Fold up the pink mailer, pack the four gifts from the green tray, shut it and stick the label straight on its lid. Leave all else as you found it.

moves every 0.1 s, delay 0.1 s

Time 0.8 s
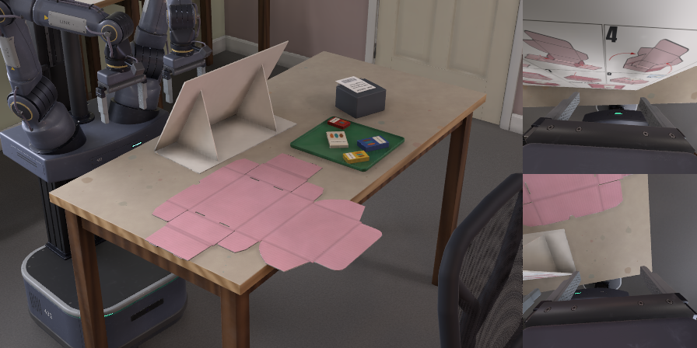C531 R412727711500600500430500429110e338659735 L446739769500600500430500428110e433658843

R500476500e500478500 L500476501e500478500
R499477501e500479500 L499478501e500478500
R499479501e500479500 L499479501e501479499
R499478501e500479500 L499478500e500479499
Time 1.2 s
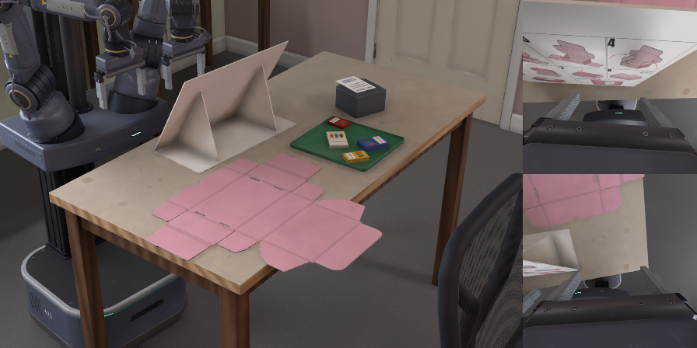C531 R412717711500600500430500429110e338650735 L446730769500600500430500428110e433649843

R499479500e501479499 L500479501e500479499
R499478500e500479500 L499479501e500479500
R499479501e501479500 L499480501e501479500
R500479501e501479500 L499479500e501479499
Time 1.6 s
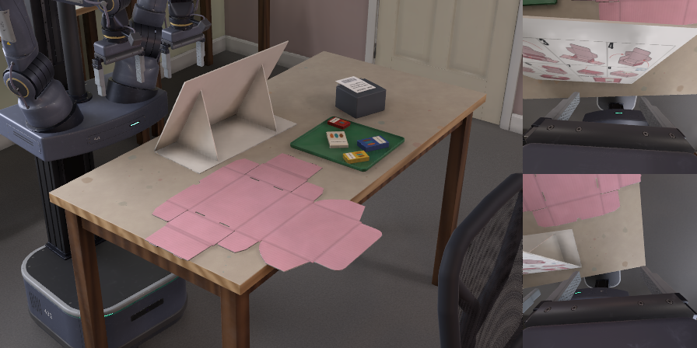C531 R412708711500600500430500429110e338641735 L447721769500600500430500428110e433640843

R500479501e501479499 L499478500e500479499
R499478501e500479500 L499478501e500479500
R499478501e500479500 L499478501e500478500
R499479501e500479500 L500479501e500479500
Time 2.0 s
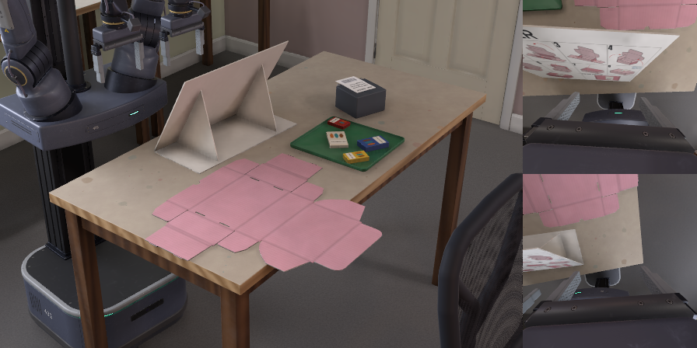C531 R412700711500600500430500429110e338633735 L446712769500600500430500428110e433632843

R499479501e501479499 L500478500e500478499
R499479501e500479500 L499480501e500479499
R499478500e500478500 L499478501e500478500
R499480500e501478500 L499480501e501478499
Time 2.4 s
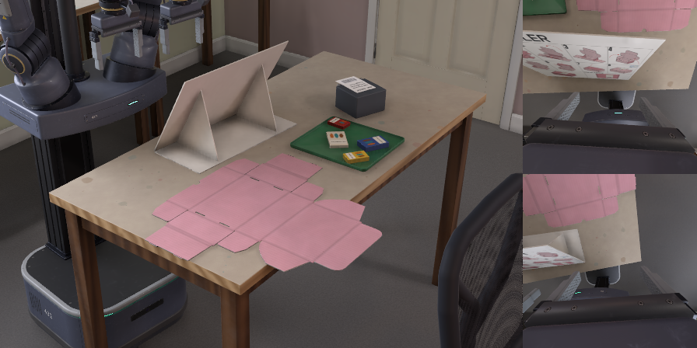C531 R412691711500600500430500429110e338624735 L447704769500600500430500428110e433623842

R500484501e501478499 L500484501e501478498
R500490501e501485499 L499491501e501485498
hold
hold
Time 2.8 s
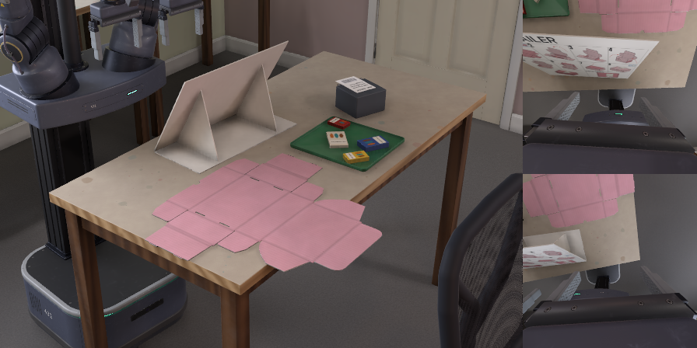C531 R412687711500600500430500429110e338618734 L447699769500600500430500428110e434617842

hold
hold
hold
B501500500
B509502501
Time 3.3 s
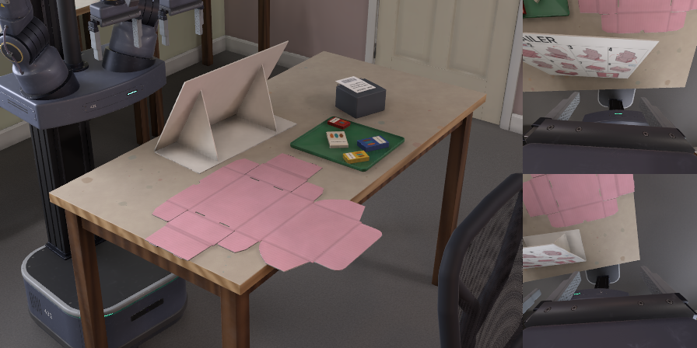C531 R412687711500600500430500429110e338618734 L447699769500600500430500428110e434617842

R499499501 B523504503
B539507505
L504500498 B550509507
B558511508
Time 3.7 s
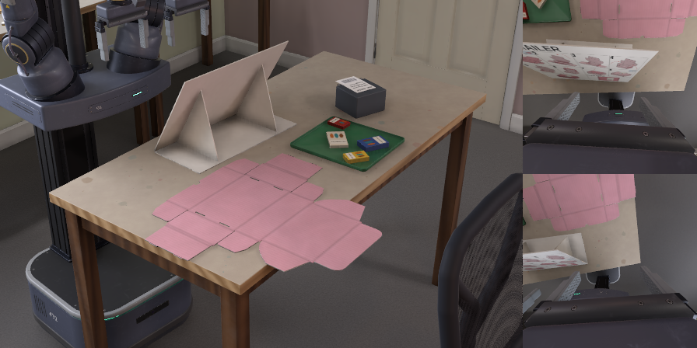C531 R422686705500600500431500428110e351618726 L455699764500600500431500428110e445617835

B558511508
B557511508
B548509507
B537507505
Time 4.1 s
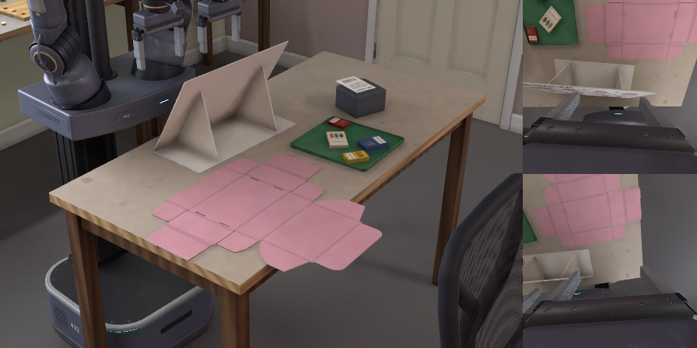C531 R446687693500600500432500426110e372618713 L478699752500600500433500426110e464617824

B522504503
hold
hold
hold
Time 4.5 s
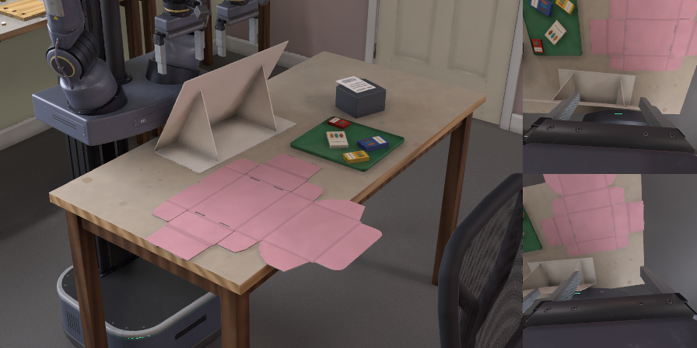C531 R453687689500600500433500426110e377618710 L485699748500600500433500426110e468617822

hold
hold
hold
hold
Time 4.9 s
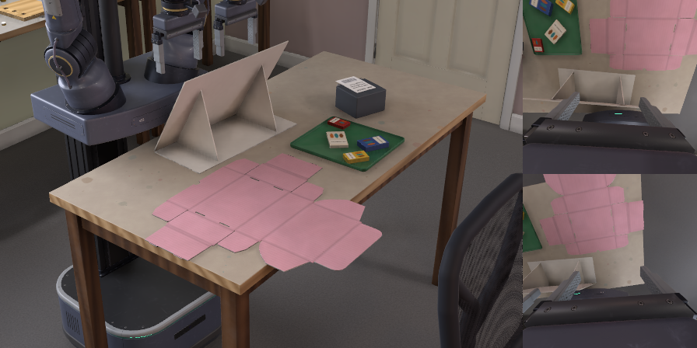C531 R453687689500600500433500426110e378618710 L485699748500600500433500426110e468617821

hold
R493517489500499500460 L511514497500499500460
R487534478500499500460 L523529492500499499460
R483543471499499501460 L530536490501498499460
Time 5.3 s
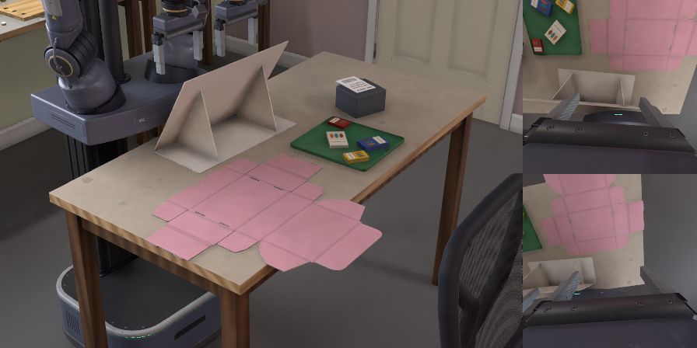C531 R451691686500600500434500425110e377618709 L488703748500600500434500425110e471617817

R483542472499498500500 L529534490
R482542473499498500500 L528535492500498499460
R482541473499498500460 L527535492500498499460
R483542473499498500460 L526536493500498499473
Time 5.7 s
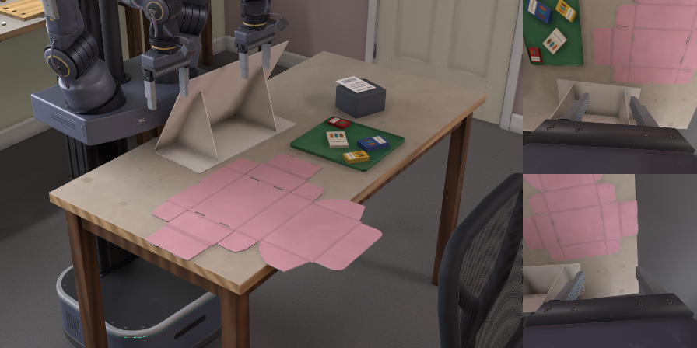C531 R443711673499600499436499423072e379620705 L501720743501600502436502423053e478621805

R483543473499499500468 L524539494
R485544476499499501500 L519541496500499499500
R486546478499498501500 L514543498500498499500
R488547482 L507544502500498499500
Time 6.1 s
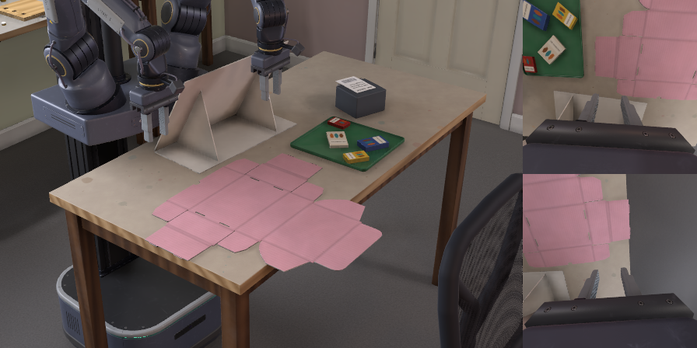C531 R437728664498600498437497422040e385624697 L509735740501600502437503422040e486627794

R490549485499499500500 L501545505
R493550490499499500500 L495544507500499499500
R495552493 L491545510
R497551496 L487543511
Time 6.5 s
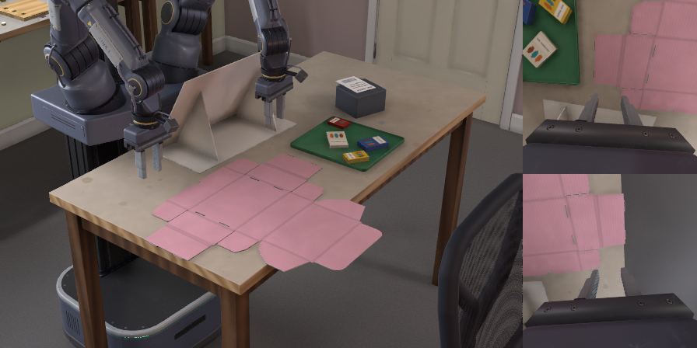C531 R434752657498600498439497421040e393633687 L509756743502600503439503421040e491634784

R498551499 L485542512
R499548501 L486538510
R499540501 L489531508
R500523500 L493518506
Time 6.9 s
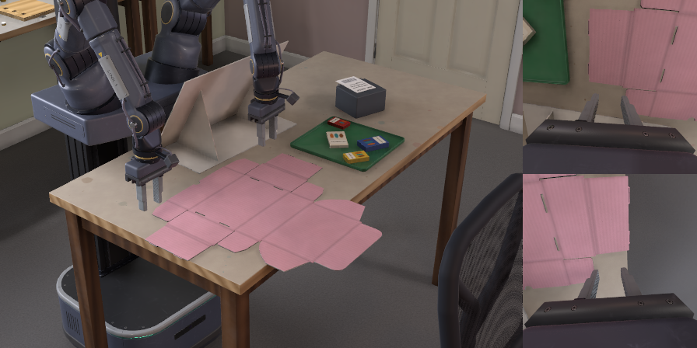C531 R433770657498600498439497421040e403644679 L504771746502600503439504421040e493641775

R500508500 L497506503
hold
hold
hold
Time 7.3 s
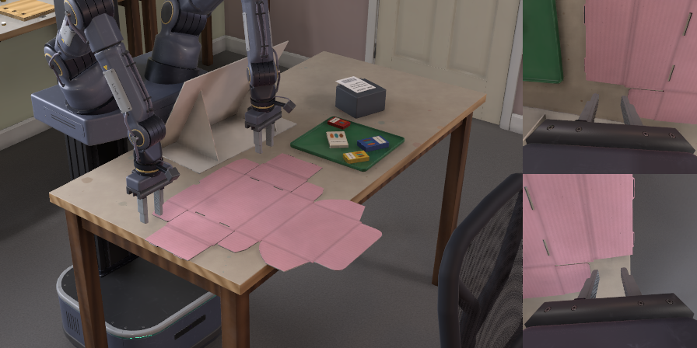C531 R433774657498600498439497421040e404646679 L503774747502600503439503421040e493642773

hold
R500498502
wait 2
R499499501
hold
R500501501 L499502501
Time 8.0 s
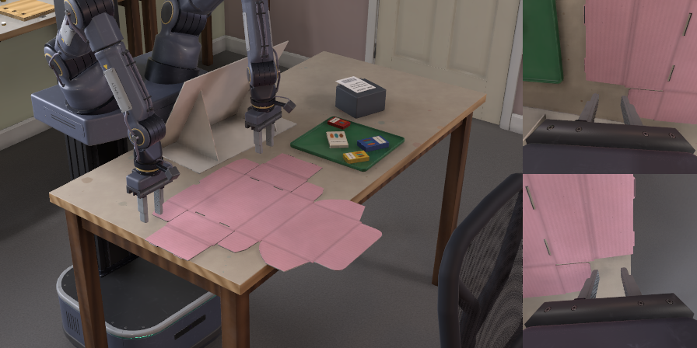C531 R433774657498600498439497421040e404645679 L503774747502600503439503421040e493642773

R501511502499500500500 L498512500
R501522503 L497522500
R501522504 L497522499
R501514503 L498514499500500500500
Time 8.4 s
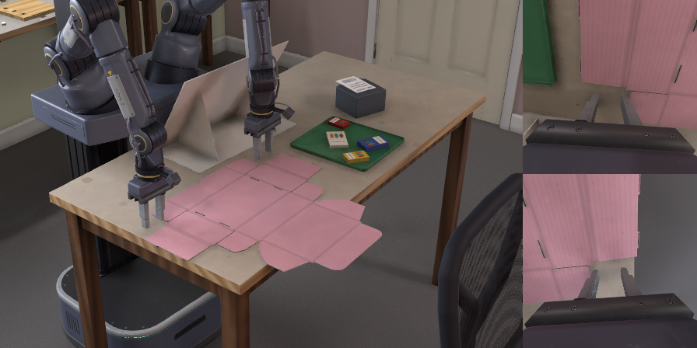C531 R434781658498600497439496421040e409650677 L502781747502600503439504421040e494648768

R500505502 L499505500
hold
L499504501
hold
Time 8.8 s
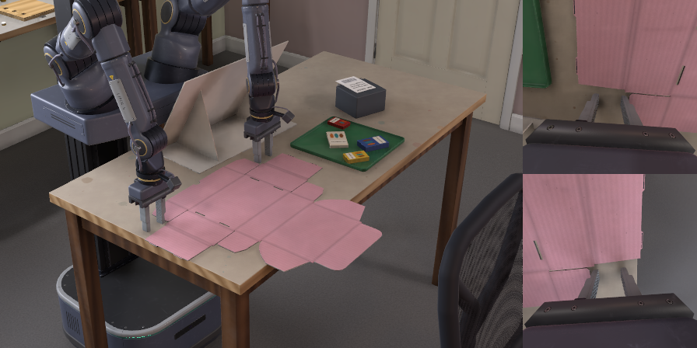C531 R434781658498600497439497421039e409651677 L502781747502600502439503421040e494648768

hold
R501502503 L498502500
R502500504 L497501498
R504500506 L495501496
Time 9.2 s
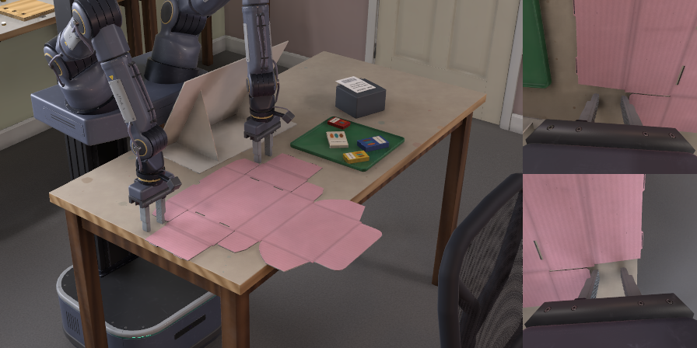C531 R434781659498600497439496421039e409651677 L502781746502600503439503421039e494648768

R505500508 L494501494
L495501495
R501499504 L496500497500500500500
R501496504 L496497497
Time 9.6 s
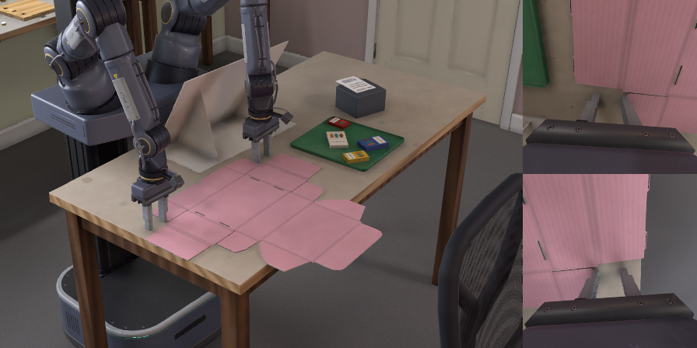C531 R435781659498600496439496421038e411650678 L501781746502600503439504421039e493648767

R501491504 L496492497
R503485506 L496485496
R505481508 L495480494
R507478510 L492478491
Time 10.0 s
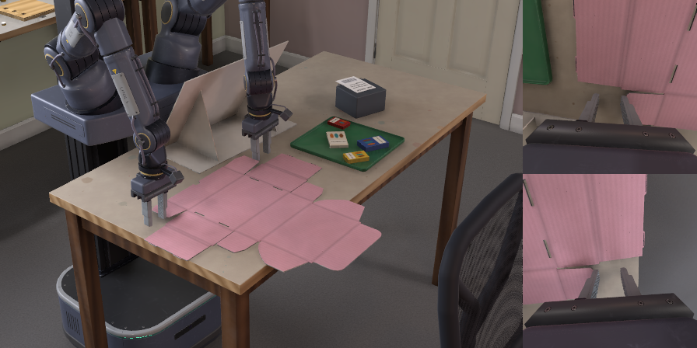C531 R435777660497600496439495421038e409647681 L501777745503600504439505421039e491644769

R508478511 L492478490
R503485505 L496485497
R496496497 L503495505
R491510489 L508510512
